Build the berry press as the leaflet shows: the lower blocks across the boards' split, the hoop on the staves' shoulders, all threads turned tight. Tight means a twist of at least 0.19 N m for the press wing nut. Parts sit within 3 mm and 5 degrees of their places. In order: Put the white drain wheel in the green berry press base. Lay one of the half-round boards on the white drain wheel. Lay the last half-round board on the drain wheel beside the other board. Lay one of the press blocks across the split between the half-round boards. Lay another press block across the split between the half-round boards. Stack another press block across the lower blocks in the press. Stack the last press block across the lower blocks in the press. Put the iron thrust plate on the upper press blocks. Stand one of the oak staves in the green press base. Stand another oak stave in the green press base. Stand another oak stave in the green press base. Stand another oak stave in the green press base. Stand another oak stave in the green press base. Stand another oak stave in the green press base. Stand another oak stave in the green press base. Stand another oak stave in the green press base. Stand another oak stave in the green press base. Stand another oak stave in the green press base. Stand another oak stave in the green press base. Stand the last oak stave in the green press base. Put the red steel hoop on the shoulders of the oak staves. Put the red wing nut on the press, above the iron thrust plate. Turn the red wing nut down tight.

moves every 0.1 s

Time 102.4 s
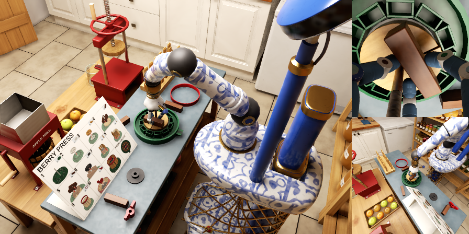C548 R482770492501600497401500484032t500477646i525514647m480510646e512650445

Rt500498500i501501500m498502500
Rt500497500i502501500m497502500
Rt500494500i504502499m495504500
Rt500494500i503502499m495504500
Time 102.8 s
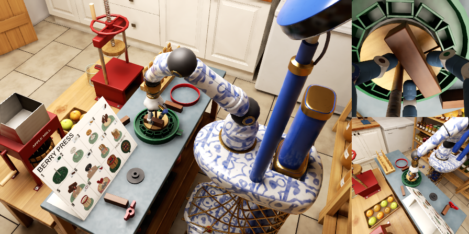C548 R482770492501600497401500484040t500473646i527516647m477512646e512650445

Ri501500500m496503501
R501493500500499500500t500495500i501501500m495503501
R501478500500498500500t500493500i504502500m493504501
R505471503500494500500e516485495
